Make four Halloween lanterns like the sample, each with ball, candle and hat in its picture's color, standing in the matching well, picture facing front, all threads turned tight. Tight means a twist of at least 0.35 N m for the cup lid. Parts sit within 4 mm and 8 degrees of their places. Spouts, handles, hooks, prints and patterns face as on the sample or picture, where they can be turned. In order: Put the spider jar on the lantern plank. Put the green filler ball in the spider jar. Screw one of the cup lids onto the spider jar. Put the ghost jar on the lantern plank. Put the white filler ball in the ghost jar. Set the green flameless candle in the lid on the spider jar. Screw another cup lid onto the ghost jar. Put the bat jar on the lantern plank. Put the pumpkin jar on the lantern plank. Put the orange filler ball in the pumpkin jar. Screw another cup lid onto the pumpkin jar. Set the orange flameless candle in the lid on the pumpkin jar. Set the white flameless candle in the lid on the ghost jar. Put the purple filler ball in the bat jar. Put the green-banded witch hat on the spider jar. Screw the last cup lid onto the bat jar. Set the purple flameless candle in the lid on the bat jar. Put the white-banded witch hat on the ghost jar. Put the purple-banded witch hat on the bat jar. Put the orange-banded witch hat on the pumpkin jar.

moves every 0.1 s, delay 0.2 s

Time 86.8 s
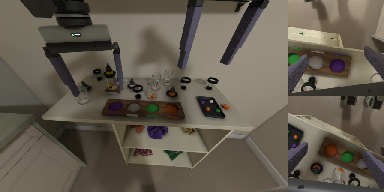C539 R540526316500600500403500476128e599482275 L463547315500600500403500476128e409493263 E487539

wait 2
R502500500
R505499499500501500500
R508499499500503500500
R511498498500504501500e507500491
R514498498500504501500e509500488
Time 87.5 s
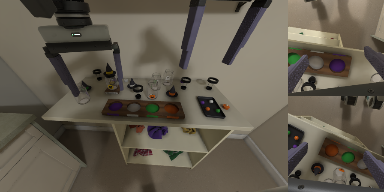C539 R542525316500600500403500477128e599483275 L463547315500600500403500476128e409493263 E487539

R517498497501505501500e511501487
R519499496500506501500e513503486
R521499494500507502500e515504485
R523499493500507503500e516505483
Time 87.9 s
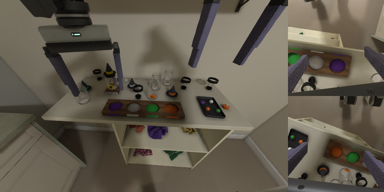C539 R550525315498600501401498486128e605483269 L463547315500600500403500476128e409493263 E487539

R524500492499507503500e517507482
R524502491498507504500e517509482
R524504489498507504500e519512481
R524506487498507505500e520515481
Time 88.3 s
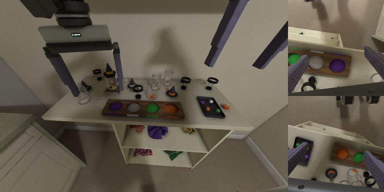C539 R559525312493600500400493496128e611486263 L463547315500600500403500476128e409493263 E487539

R523508486497507506500e520517481
R520510486497506507500e519519482
R518512486496505508500e518522484
R515513486496505508500e517525486
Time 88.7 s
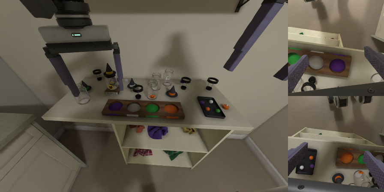C539 R569528306484599498402484507128e620493255 L463548315500600500403500476128e409493263 E487539

R511513487496504509500e516526489
R507513489496502510500e515528492
R504514490496501510500e514530495
R501514493497501509500e512531499
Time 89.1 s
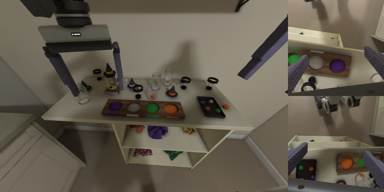C539 R575534300467594493406468515128e630507248 L463547315500600500403500476128e409493263 E487539

R498513495498500509500e510531502
R495511497498499509500e507529506
R492510499498498508500e505528511
R488509500498496507500e503527515
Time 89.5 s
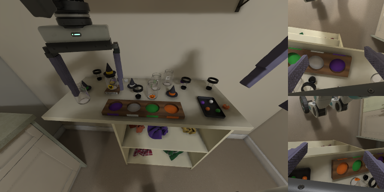C539 R574540298453588490412455516128e635522248 L463547315500600500403500476128e409493263 E487539

R485508501498495506500e501525519
R483506501498494505500e499522522
R481504501499493504500e496518524
R479503501500492503500e494516526
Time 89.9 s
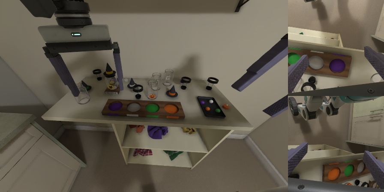C539 R568543298446582484416447512128e635532256 L463547315500600500403500476128e409493263 E487539

R478502500501492501500e492510527 Le500500500
R478500500501492499500e490504526
R476497499502491498500e488498529 Le499499499
R477497499502491497500e487494526
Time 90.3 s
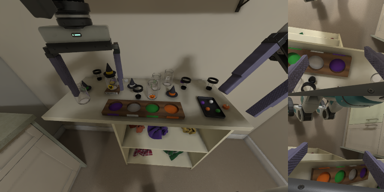C539 R560545298446581478416445503128e633537265 L463548315500600500403500476128e409493263 E487539

R480497498503492496500e487491523
R482497498503493494500e487488522
R483496498504494493500e487483519
R484495498504495493500e487480516
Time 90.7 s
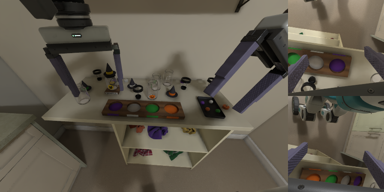C539 R550543297456586474413452488128e625533280 L463548315500600500403500476128e409493263 E487539

R486495498505496493500e487480514
R489496498505496492500e487479512
R491496499505497491500e488478509
R492496499506498491500e488477506
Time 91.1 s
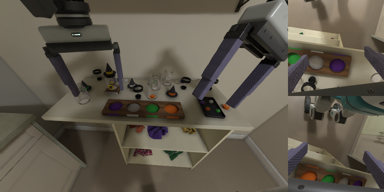C539 R543541296469592478409464479128e619524286 L463547315500600500403500476128e409493263 E487539

R493496499506499492500e489477503
R495497499506500492500e490478501
R497497500505500492500e491479500
R498496500505500493500e491480498
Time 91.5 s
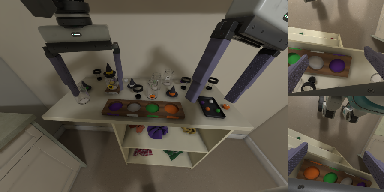C539 R540539296482598487406479474128e614513288 L463547315500600500403500476128e409493263 E487539

R498496500505501494500e492482497
R499497500505501494500e493484497
R500498501504501495500
R501498501503501495500e495487496
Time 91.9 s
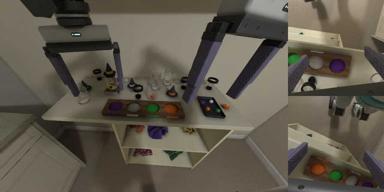C539 R540538296493600494404491474128e610505287 L463547315500600500403500476128e409493263 E487539

R501498501503501496500
R500498500503501497500
R500499500502501498500e498494497
R500499500
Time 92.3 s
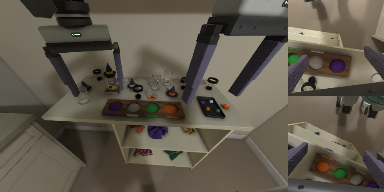C539 R540537296499600499403499476128e608501286 L463547315500600500403500476128e409493263 E487539

hold
hold
L504500490
L508500480
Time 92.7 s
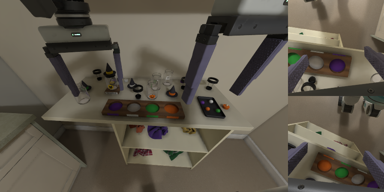C539 R540537296500600500403500476128e608500285 L463547315500600500403500476128e409493263 E487539

L509500476
L508500478
L505500486
hold
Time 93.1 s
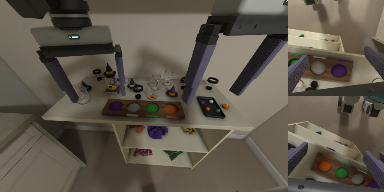C539 R540537296499600500403499476128e608500285 L466547305500600500403500476128e407491260 E487539

hold
hold
B500500497
B500500488
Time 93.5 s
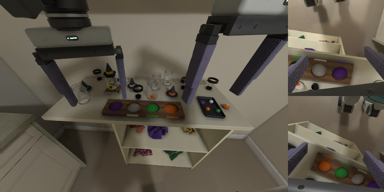C539 R540537296500600500403499476128e608500285 L467547304500600500403500476128e407491260 E487539

B500500483
B500500487
B505500496
B516500500
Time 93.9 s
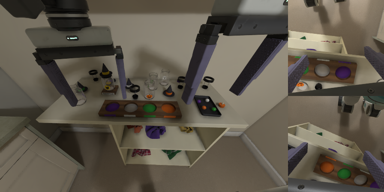C539 R540537296499600500403499476128e608500285 L467547304500600500403500476128e407491260 E487539

R499500502500500499500 B530500501
B542500500
B552500500
B557500500
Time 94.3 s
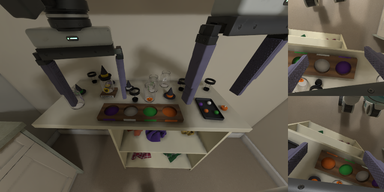C539 R540537296500600500403500476128e608500286 L467547304500600500403500476128e407491260 E487539

B559500500
B558500500
B553500500
B544500500
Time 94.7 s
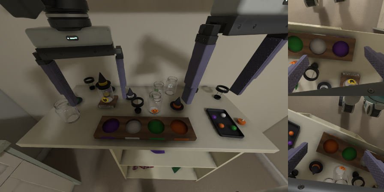C539 R540537296500600500403500476128e609499282 L467547304500600500403500476128e408491257 E487539

B532500500
B519500500
B506500499
B499500492
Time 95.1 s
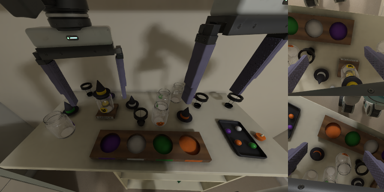C539 R540537296500600500403500476128e608499285 L467548304500600500403500476128e407491260 E487539

B498500482
B500500471
R501501501 L501500502 B501500460
L501500501 B501500450
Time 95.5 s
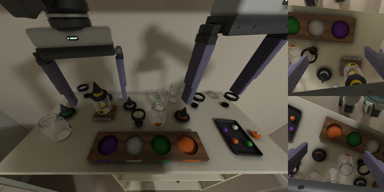C539 R540537296500600500403500476128e608499286 L467547304500600500403500476128e407491260 E487539

B500500442
B500500436
B500500431
R501500500 B501500426
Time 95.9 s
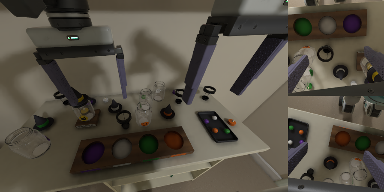C539 R540537296500600500403500476128e608500285 L467547304500600500403500476128e407491260 E487539

L501500500 B500500424
B500500424
R500500499500501500500 B500500426
B500500429
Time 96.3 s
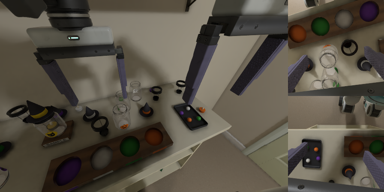C539 R540537296500600500403500476128e608500285 L467547304500600500403500476128e407491260 E487539

B500500433
B500500439
B500500447
R499500501 L499500500 B500500456
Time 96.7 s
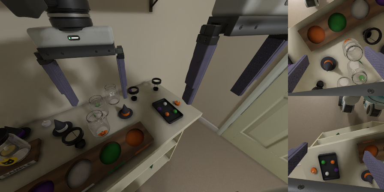C539 R540537296500600500403500477128e608500285 L467547304500600500403500476128e407491260 E487539

B500500466
R499500500 L499500500 B500500477
R499500500500499500500 B500500488
L499500500
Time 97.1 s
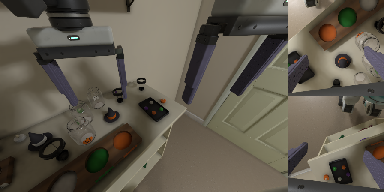C539 R540537296500600500403500477128e607500286 L467547304500600500403500476128e407491259 E487539

hold
hold
hold
E502502
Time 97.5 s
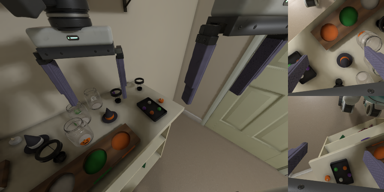C539 R540537296500600500403500476128e608500285 L467547304500600500403500476128e407491260 E487539

E517516
E539537
E553551
E548547
hold
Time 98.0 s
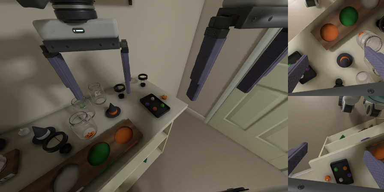C543 R544536294500600500402500482128e611499279 L472546307500600500402500482128e409490267 E490543

hold
hold
hold
hold
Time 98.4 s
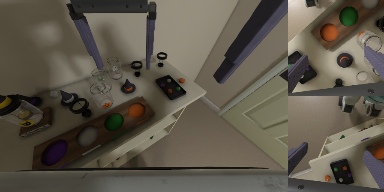C552 R554533288500600500400500499128e618495262 L485543312500600500400500498128e416487283 E500552

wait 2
L493504505500503500466
L485509512500507500500
L475514520500511500500
L468518525500515500500
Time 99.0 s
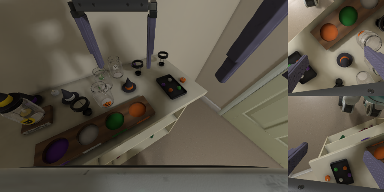C552 R554533288500600500400500499128e618495262 L484544313500600500400500501128e415487284 E500552

L464520528500516500500
L463521529500517500500e480518501
L463521530500517501500
L464521529501517501500
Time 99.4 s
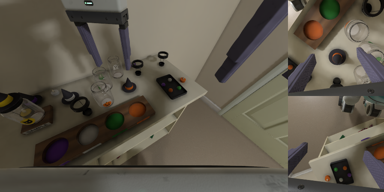C552 R554532288500600500400500499128e618495262 L469552325501600499403501524094e405498285 E500552

L465520529501517500500
L466519527501515500500
L473515521501512501500
L482510515500509501500
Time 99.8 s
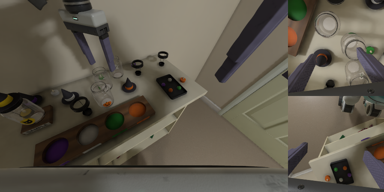C552 R554532288500600500400500499128e618495262 L454560336500600500411501546094e400504286 E500552

L491505507
L498501502501501500500
hold
hold
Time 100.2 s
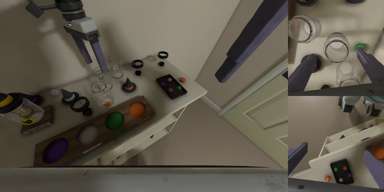C552 R554532288500600500400500499128e618495262 L445565343500600499418500558094e397508286 E500552

L500500500
L500502500
L500512500e500501501
L500524500
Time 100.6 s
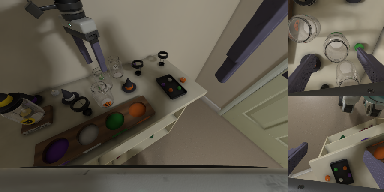C552 R554532288500600500400500499128e618495262 L445565343500600500418500558094e397508286 E500552

L500535501
L499541501
L499534500
L500521500500500500460
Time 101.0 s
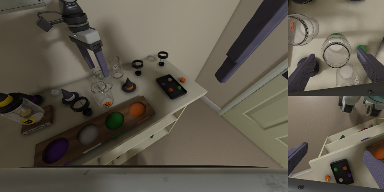C552 R554533288500600500400500499128e618495262 L445578343500600500418500558094e396514287 E500552

L501510500500500500460
L501503500500500500460
L500500500500500500460
L500499500500500500490
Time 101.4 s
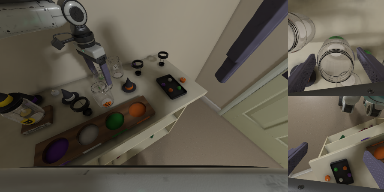C552 R554533288500600500400500499128e618495262 L445586343500600500418500558077e395517288 E500552

L500499500500500500490
R500501501500501500460 L500498500500500500490
R499508508500504500460 L500489500e502492499
R497516516500509500460 L501478500e503487498
R495526526500516500460 L507467499500497500500
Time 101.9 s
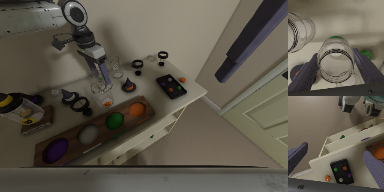C552 R554533288500600500400500500128e618496262 L445585343500600500418500558075e395515287 E500552

R494535534500520500460 L516460497500494500500
R494539538500522500460 L529464493500489500500
R493539539501523500473 L539472489500483501500
R493539540501524500500e490506518 L544479484500479500500e526480505
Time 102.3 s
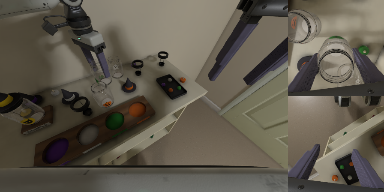C552 R552546301500600499403501525052e615499269 L451570342500600500414500552075e400508288 E500552

R493539540501524501500e488506519 L544484478500476499500
R492539540501523501500e487508520 L540492471500472500500
R493539539501523500500 L535501464499469500500
R493539539501523500500 L523509457499468499500
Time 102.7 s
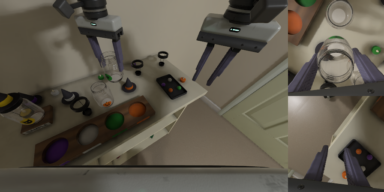C552 R548564318500600499418501558036e609502278 L470562334499600500402499520075e411500290 E500552

R493537538502522500500 L511512453500468499500
R494529530502517500500 L499514452500470499500e483490486
R496520521501512500500 L490515452499473499500e479491483
R498510512501507501500 L484513453499476499500e476494481
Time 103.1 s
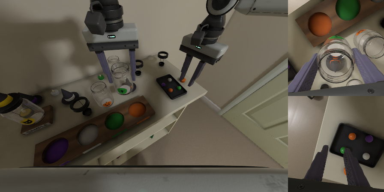C552 R545580334501600499442501581036e602507287 L478566315499600501404499472075e408495286 E500552

L480511457499479500500e476496481
L482508467499484500500
L487505478499490500500
L493503489499495500500
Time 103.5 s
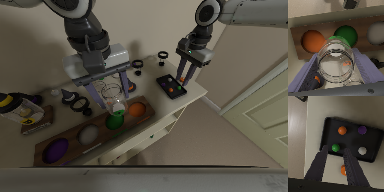C552 R544584339500600499449500586036e600509289 L473571297500600500417500444075e400493279 E500552

hold
hold
hold
R501507500500503499500 L500507500501498500500
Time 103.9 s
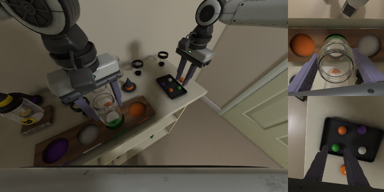C552 R544584339500600500449500586036e600509289 L469573291500600499423500436075e396493276 E500552

R502515501500505499500 L499515501501496500500
R501521501500503500500 L499518501500497500500
R500523501 L500517500
R500519500e499506503 L500514500
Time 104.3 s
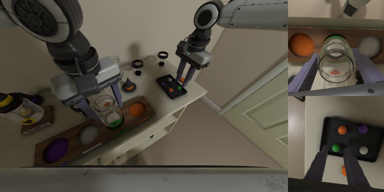C552 R545588339501600500453500588036e600511290 L469577292500600500426500433075e397495278 E500552

R500513500e499501501 L500510500
R500506500e499501501 L500505499
hold
R501500500500501500500
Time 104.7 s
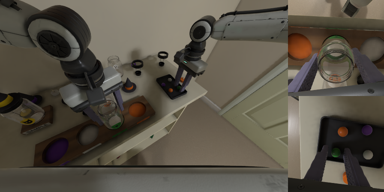C552 R545596339500600500453500588036e600513291 L469583291500600500426500433075e397497279 E500552

R500500500500501500483 L500500500500500500511
R500500500
hold
hold
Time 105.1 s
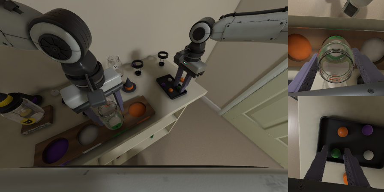C552 R545596339500600500454500589036e600513291 L469583291500600500426500433077e397497279 E500552

hold
hold
R500498500 L500498501
R500490500 L500489501
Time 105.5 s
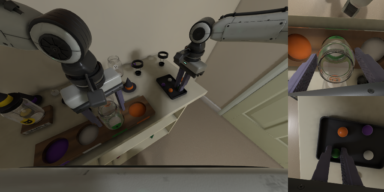C552 R545596339500600500454500589021e600513291 L469583291500600500426500433086e397497279 E500552

R499479499 L500478500
R492468495500498500500 L499464500e498485487
R483462490500496500500 L497454501
R471468483500493500500 L486454505
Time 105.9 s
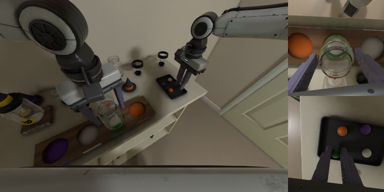C552 R544589339500600500453500589021e600509289 L469576291500600500426500433086e396493276 E500552

R461479476500491500500e482484503 L472462509500501500494
R456485474500490499500e477485505 L460474514500502500500
R456486473500489500500e475488507 L452484516500502501500
R456486473499489500500e474488506 L449488516500502501500
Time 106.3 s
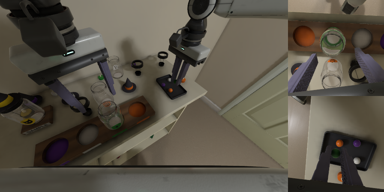C552 R531577330500600501444500583021e592502291 L460557294501600500425501434086e387493267 E500552

R457487474499490500500e471488506 L449489515500502501500
R456487474500490500500e469490505 L448489514500502501500
R456486473500490501500e468490504 L447489512500502501500
R456486474499490501500e466491503 L447489511500502501500
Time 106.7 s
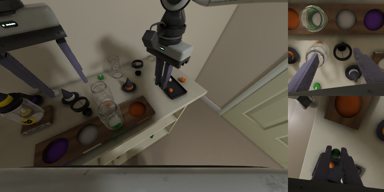C552 R511571318501600501431500572021e579497293 L438552301501600500423501436080e376502258 E500552

R456487474499490501500e464491501 L447489511500502502500
R456488473500489500500 L447489509500503502500
R456488474500489500500 L446489507
R456490474500490501500 L446492506501502501500e493506485
